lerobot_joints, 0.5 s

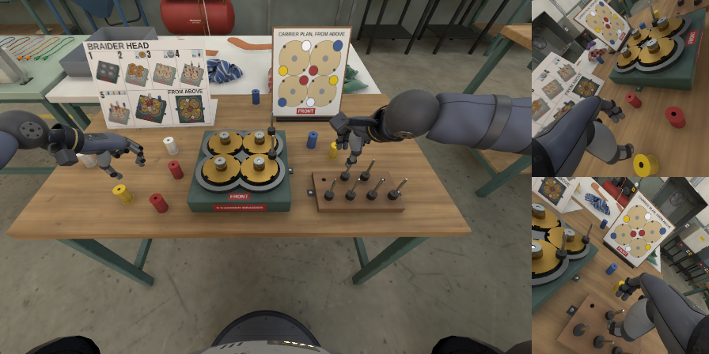R joints 106 57 -109 123 58 -65 73, 518 -203 171, 1 1 -100, 100 4 1, 44, tips 15 17 124, 23 76 125, 6 77 125, -10 40 66, -21 39 60. L joints 55 77 -60 98 96 -52 -24, 524 382 107, 0 0 -100, -79 62 0, 47, tips 15 -16 125, 24 -78 125, 7 -78 125, -10 -40 66, -21 -39 59. Torso joints 686. Base. Head 0 52. Camera 126 0 571, 62 0 -78, 0 -100 0
{"right_j1.pos": 105.9, "right_j2.pos": 56.8, "right_j3.pos": -109.1, "right_j4.pos": 122.7, "right_j5.pos": 58.2, "right_j6.pos": -65.3, "right_j7.pos": 72.8, "right_grip.pos": 46, "right_thumb_x.pos": 15.3, "right_thumb_y.pos": 16.9, "right_thumb_z.pos": 124.3, "right_index_x.pos": 23.4, "right_index_y.pos": 76.1, "right_index_z.pos": 125.2, "right_middle_x.pos": 6.3, "right_middle_y.pos": 76.5, "right_middle_z.pos": 125.5, "right_ring_x.pos": -9.9, "right_ring_y.pos": 40.2, "right_ring_z.pos": 65.7, "right_little_x.pos": -21.1, "right_little_y.pos": 39.0, "right_little_z.pos": 59.9, "left_j1.pos": 54.8, "left_j2.pos": 76.6, "left_j3.pos": -59.6, "left_j4.pos": 97.9, "left_j5.pos": 95.9, "left_j6.pos": -52.4, "left_j7.pos": -23.8, "left_grip.pos": 49, "left_thumb_x.pos": 15.3, "left_thumb_y.pos": -15.9, "left_thumb_z.pos": 124.6, "left_index_x.pos": 23.8, "left_index_y.pos": -77.8, "left_index_z.pos": 125.1, "left_middle_x.pos": 6.6, "left_middle_y.pos": -78.0, "left_middle_z.pos": 125.0, "left_ring_x.pos": -9.7, "left_ring_y.pos": -40.3, "left_ring_z.pos": 65.9, "left_little_x.pos": -21.1, "left_little_y.pos": -39.4, "left_little_z.pos": 59.3, "t1.pos": 686.1, "forward.pos": 0.0, "left.pos": 0.0, "turn_left.pos": 0.0, "pan.pos": 0.0, "tilt.pos": 51.7}

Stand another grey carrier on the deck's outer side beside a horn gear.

{"right_j1.pos": 97.0, "right_j2.pos": 66.5, "right_j3.pos": -113.5, "right_j4.pos": 128.5, "right_j5.pos": 44.3, "right_j6.pos": -59.9, "right_j7.pos": 74.9, "right_grip.pos": 46, "right_thumb_x.pos": 15.2, "right_thumb_y.pos": 17.1, "right_thumb_z.pos": 124.3, "right_index_x.pos": 23.4, "right_index_y.pos": 76.0, "right_index_z.pos": 125.3, "right_middle_x.pos": 6.3, "right_middle_y.pos": 76.6, "right_middle_z.pos": 125.4, "right_ring_x.pos": -10.0, "right_ring_y.pos": 40.3, "right_ring_z.pos": 65.9, "right_little_x.pos": -20.8, "right_little_y.pos": 39.0, "right_little_z.pos": 59.9, "left_j1.pos": 54.8, "left_j2.pos": 76.6, "left_j3.pos": -59.6, "left_j4.pos": 97.9, "left_j5.pos": 95.8, "left_j6.pos": -52.4, "left_j7.pos": -23.8, "left_grip.pos": 49, "left_thumb_x.pos": 15.6, "left_thumb_y.pos": -15.2, "left_thumb_z.pos": 124.5, "left_index_x.pos": 23.8, "left_index_y.pos": -77.9, "left_index_z.pos": 125.1, "left_middle_x.pos": 6.7, "left_middle_y.pos": -77.8, "left_middle_z.pos": 124.9, "left_ring_x.pos": -9.8, "left_ring_y.pos": -40.0, "left_ring_z.pos": 65.6, "left_little_x.pos": -20.9, "left_little_y.pos": -39.4, "left_little_z.pos": 59.3, "t1.pos": 685.9, "forward.pos": -0.1, "left.pos": 0.0, "turn_left.pos": 0.0, "pan.pos": 0.0, "tilt.pos": 51.7}
